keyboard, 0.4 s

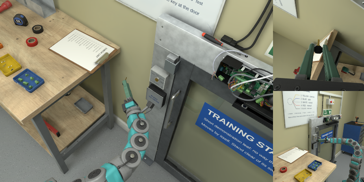R -17 863 713, -25 -7 97, 37 91 16, 21. Camera 1838, 3 79 62, 100 -4 0

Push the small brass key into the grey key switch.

> d59 f4 s17 k4 e9 j13 x21
